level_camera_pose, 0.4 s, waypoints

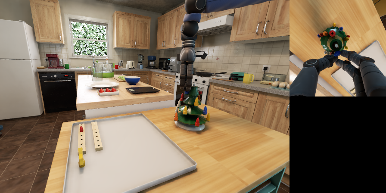R 202 116 644, 1 99 -12, -29 -11 -95, 0, tips 0 -10 175, 15 17 177, -15 4 174. Base. Camera 318, 1 26 97, 100 -3 0
R550529411501599488471489405000t500500500i500500500m500500500 B500500500

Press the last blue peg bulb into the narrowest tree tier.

R550529411501599489471489405017t500490501i500502501m500514503
